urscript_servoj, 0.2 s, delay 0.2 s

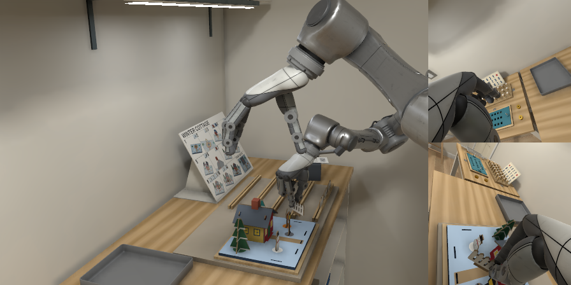R joints 15 45 -37 129 30 -69 26, 521 -191 947, 2 2 -100, 84 54 2, 0, tips 17 40 135, 18 55 135, 7 47 72, -10 45 64. L joints 57 66 -35 133 61 -96 68, 589 251 1248, 0 0 -100, -100 0 0, 104, tips 9 10 133, 25 -112 135, 6 -113 135, -11 -113 131. Torso joints 850. Base. Camera 575 996 1465, 14 -95 -27, -99 -13 -3
servoj([0.2539, 0.7875, -0.6457, 2.2453, 0.5283, -1.2058, 0.4484]) # right
rq_move(255) # right
set_thumb([0.017, 0.040, 0.135]) # right
set_index([0.018, 0.055, 0.135]) # right
set_middle([0.007, 0.047, 0.072]) # right
set_ring([-0.010, 0.045, 0.064]) # right
servoj([0.9863, 1.1571, -0.6104, 2.3152, 1.0703, -1.6838, 1.1875]) # left
rq_move(0) # left
set_thumb([0.009, 0.010, 0.133]) # left
set_index([0.025, -0.112, 0.135]) # left
set_middle([0.006, -0.113, 0.135]) # left
set_ring([-0.011, -0.113, 0.131]) # left
set_torso([0.850])
set_base([0.000, 0.000, 0.0000])

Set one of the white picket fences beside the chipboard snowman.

servoj([0.4737, 0.7159, -0.7650, 2.0889, 0.7480, -1.1185, 0.1981]) # right
set_thumb([0.018, 0.048, 0.133]) # right
set_index([0.018, 0.053, 0.135]) # right
servoj([0.9854, 1.1580, -0.6089, 2.3163, 1.0715, -1.6832, 1.1881]) # left
set_base([0.000, 0.000, 0.0002])
